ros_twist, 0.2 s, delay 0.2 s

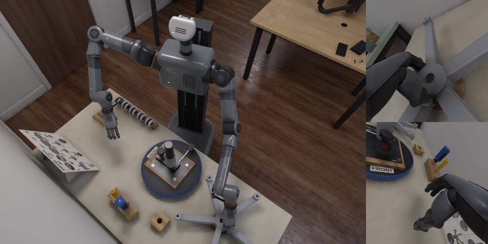R 422 -318 203, 0 0 -100, 87 50 0, 77, tips 17 0 124, 28 93 125, 6 93 124, -17 94 121. L 687 441 53, 0 0 -100, -95 -32 0, 65, tips 16 -6 124, 27 -82 125, 6 -93 124, -13 -40 61. Base. Camera 1021 329 1516, -50 -18 -84, -33 94 -1

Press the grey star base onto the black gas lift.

right_twist: {linear: {x: 0.000, y: 0.000, z: 0.000}, angular: {x: 0.00, y: 0.00, z: 0.00}}
right_gripper: {position: 0.077}
right_thumb: {thumb_x: 0.000, thumb_y: 0.000, thumb_z: 0.000}
right_index: {index_x: 0.000, index_y: 0.000, index_z: 0.000}
right_middle: {middle_x: 0.000, middle_y: 0.000, middle_z: 0.000}
right_ring: {ring_x: 0.000, ring_y: 0.000, ring_z: 0.000}
left_twist: {linear: {x: 0.004, y: 0.000, z: 0.004}, angular: {x: 0.00, y: 0.00, z: 0.00}}
left_gripper: {position: 0.050}
left_thumb: {thumb_x: 0.000, thumb_y: 0.000, thumb_z: 0.000}
left_index: {index_x: 0.000, index_y: 0.000, index_z: 0.000}
left_middle: {middle_x: 0.000, middle_y: 0.000, middle_z: 0.000}
left_ring: {ring_x: 0.000, ring_y: -0.003, ring_z: -0.005}
cmd_vel: {linear: {x: 0.000, y: 0.000}, angular: {z: 0.00}}
